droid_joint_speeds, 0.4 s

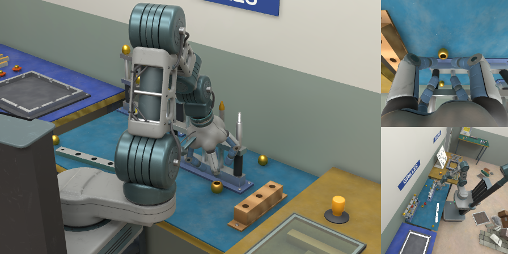R joints 81 -90 9 135 8 18 -26, 442 -157 891, 32 -9 -94, 82 52 23, 50, tips 0 -35 157, 34 0 157, 0 34 157, -34 0 157. Torso joints 582. Base. Camera -829 -721 1709, 80 40 -45, 45 -90 -1

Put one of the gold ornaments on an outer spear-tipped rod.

[0.00, 0.04, 0.12, 0.01, -0.02, -0.13, -0.02, 0.69, 0.000, 0.000, 0.000, 0.000, 0.000, 0.000, 0.000, 0.000, 0.000, 0.000, 0.000, 0.000, 0.001, 0.000, 0.000, 0.000]
